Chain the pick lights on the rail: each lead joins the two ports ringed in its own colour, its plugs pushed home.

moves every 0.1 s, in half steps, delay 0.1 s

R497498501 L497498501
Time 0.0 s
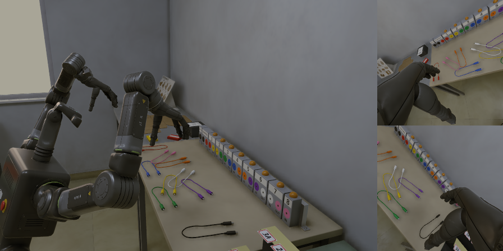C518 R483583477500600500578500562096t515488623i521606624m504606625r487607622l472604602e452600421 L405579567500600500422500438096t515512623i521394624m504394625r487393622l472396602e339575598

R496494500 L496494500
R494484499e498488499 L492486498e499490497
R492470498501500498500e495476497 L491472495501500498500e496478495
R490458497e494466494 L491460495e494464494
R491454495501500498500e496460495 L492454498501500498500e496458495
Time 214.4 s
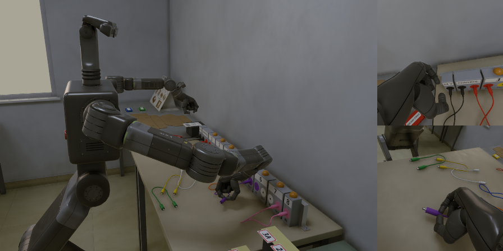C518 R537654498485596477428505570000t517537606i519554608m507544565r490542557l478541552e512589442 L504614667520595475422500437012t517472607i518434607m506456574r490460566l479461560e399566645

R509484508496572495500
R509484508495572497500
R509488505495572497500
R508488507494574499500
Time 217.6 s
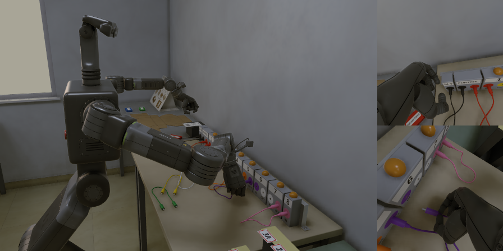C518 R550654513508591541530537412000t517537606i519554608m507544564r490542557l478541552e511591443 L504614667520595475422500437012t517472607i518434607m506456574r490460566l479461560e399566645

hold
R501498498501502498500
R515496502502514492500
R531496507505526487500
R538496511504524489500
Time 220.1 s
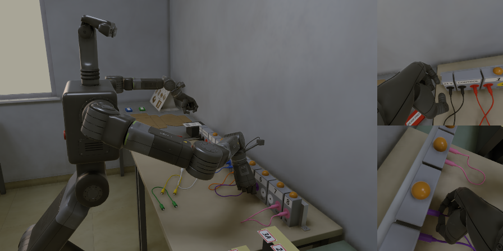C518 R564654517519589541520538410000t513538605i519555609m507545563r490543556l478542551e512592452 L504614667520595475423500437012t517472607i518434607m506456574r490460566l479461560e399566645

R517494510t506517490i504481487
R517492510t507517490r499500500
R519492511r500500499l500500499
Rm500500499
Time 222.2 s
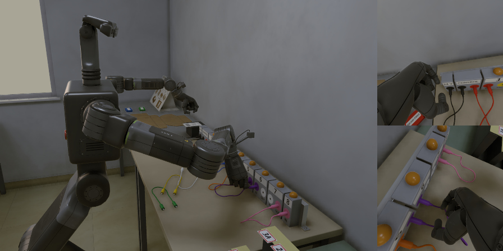C518 R553646520518589541528536411013t517527607i517566607m506543574r490540565l478540558e513589449 L504614667520595475422500437012t517472607i518434607m506456574r490460566l479461560e399566645

R387480577489450487500l500499501e505494550
R389488580490450485500e502502562
R390494586493448484500e499502576
R392500587494448483500e495504579
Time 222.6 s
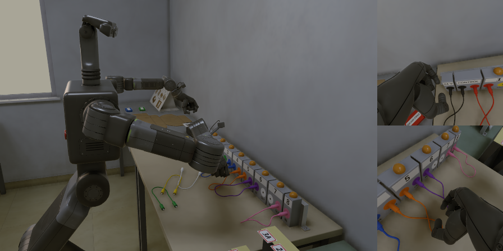C518 R531642534513590541558526423012t517528607i517566607m506543574r490540566l479539559e514588457 L504614668520595475423500437012t517472607i518434607m506456574r490460566l479461560e399566645

R393506590497446482500e489506584
R395512589497446482500e484508589
R397520590500446481500e478510587
R400526589501444479500e475510585
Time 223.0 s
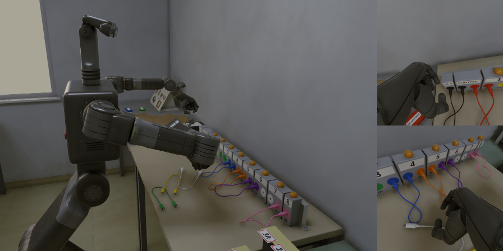C518 R511643551510590542584515447012t517528607i517566607m506543574r490540566l478539559e512589472 L504614667520595475422500437012t517472607i518434607m506456574r490460566l479461560e399566645

R412534580502446480500e471524564
R428542566503450483500e468542542
R451542543504464489500e471552518
R471538522504478493500e476550502
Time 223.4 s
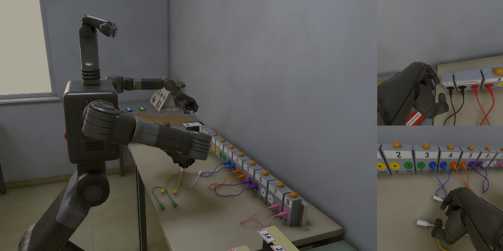C518 R493650568506589545598503481012t517528607i517566607m506543574r490540566l478539559e506594485 L504614668520595475423500437012t517472607i518434607m506456574r490460566l479461560e399566645

R489524507e484534495
Re492516498
R501500498
R499498497500500500500
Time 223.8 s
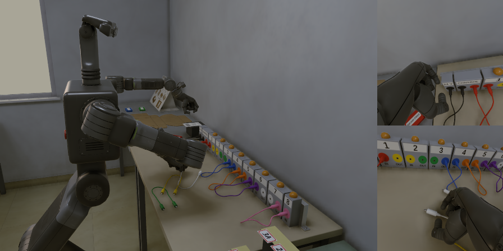C518 R489655571504588547600500491012t517528607i517566607m506543574r490540566l478539559e503600485 L504614667520595475422500437012t517472607i518434607m506456574r490460566l479461560e399566645

hold
R505506499t500502500i500498500
R513520501t501505498i501496498m500500499r500500499
R518532501500498500500t500502500i500498500m500500501r500499500e488530488
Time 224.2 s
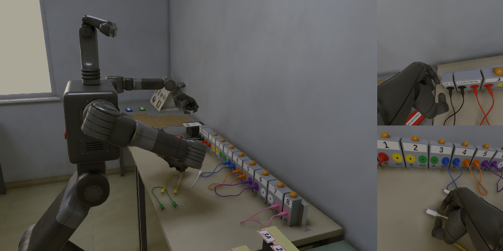C518 R490656571504588547600500491010t517529607i517565607m506543574r490540566l478539559e503601485 L504614667520595475422500437012t517472607i518434607m506456574r490460566l479461560e399566645

R515534502t500503499i500497499m500501500r500500499e485536486
R510530499t501509496i502491496m500500498r500500498l501500498
R503522499t500499500i500499500m500501500r500500501l501500500
R499514497t501505499i501495499m500500499r500500499l500500499
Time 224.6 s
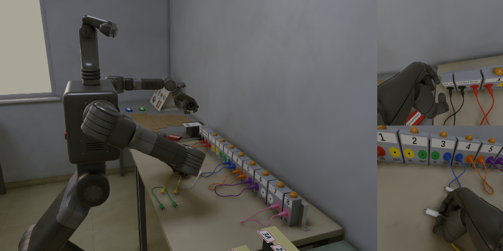C518 R493662572504588547600500492000t518536604i519559605m506543573r490540565l479539558e501606483 L504614667520595475422500437012t517472607i518434607m506456574r490460566l479461560e399566645

Rt500495503i499504503m500500502r500500501l500500501
Rt499496502l500500501
Rt499494502
Rt499495502i499503502
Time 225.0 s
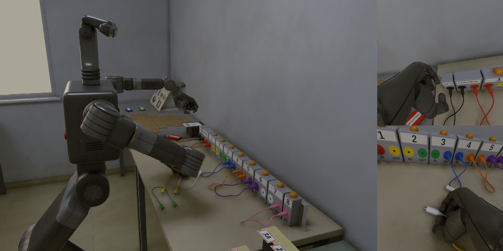C518 R493663572504588547600500492004t518534605i518561607m506543574r490540566l479539559e501607483 L504614667520595475422500437012t517472607i518434607m506456574r490460566l479461560e399566645

Rt499496502i499503502
Rt499499502i500500502
Rt499503501i500496501
Rt499504500
Rt499504500i500495500
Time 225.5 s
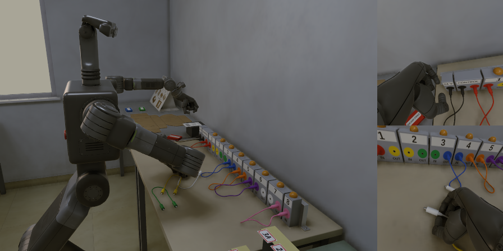C518 R493663572504588547600500492005t518532607i518560608m506543574r490540566l479539559e501607483 L504614667520595475422500437012t517472607i518434607m506456574r490460566l479461560e399566645

Rt499503500i500495500
Ri501495500
R499504497500500500500t499498499i500499499
Rt500502498i501497498m500500498r500500499l500500499
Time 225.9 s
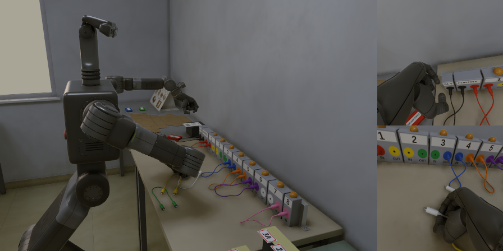C518 R493663572504588547600500492000t518535607i519556608m506543574r490540566l479539559e501607483 L504614667520595475422500437012t517472607i518434607m506456574r490460566l479461560e399566645

Rt500505496i501494496m500500497r500500497l500500497
Rt500507497m500500497l501500497
Rt500508497i501493497m500500497r500500497
Rm500500497r500500497l501501498
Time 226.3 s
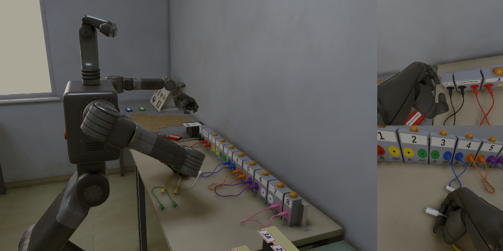C518 R493663572504588547600500492000t518535606i519556607m506543572r490540563l479539557e501607483 L504614667520595475422500437012t517472607i518434607m506456574r490460566l479461560e399566645

Rm500500497l500500498
Rm500500497r500500497l500500498
Rm500500497l500500498
Rm500500497r500501497l500501498
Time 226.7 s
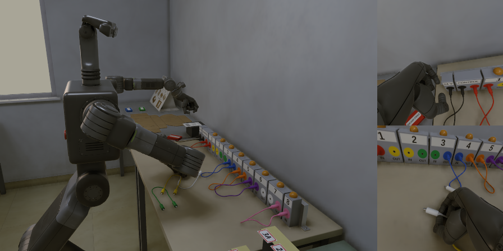C518 R493663572504588547600500492000t518535606i519556608m506544567r491540560l479539554e501607483 L504614667520595475422500437012t517472607i518434607m506456574r490460566l479461560e399566645

hold
Rm500501497l500501498
R498496499t501509496i502491495r499501499
R498480499l500501499
R498456496i502490495r499501499
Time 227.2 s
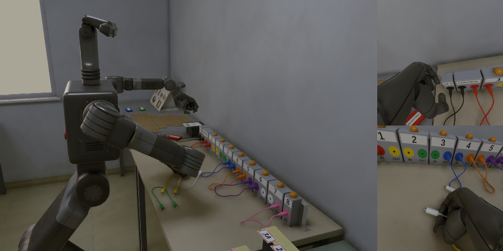C518 R493663572504588547600500492000t518535606i519556608m506544563r490541557l479541552e501607483 L504614667520595475422500437012t517472607i518434607m506456574r490460566l479461560e399566645

R498426492t501506497i501493496r500501499e518468501
R497402482t500503499i500497499r500501499e526456495
R496382465e533446487
R495374450t500504498i500496498r500501500e534446478
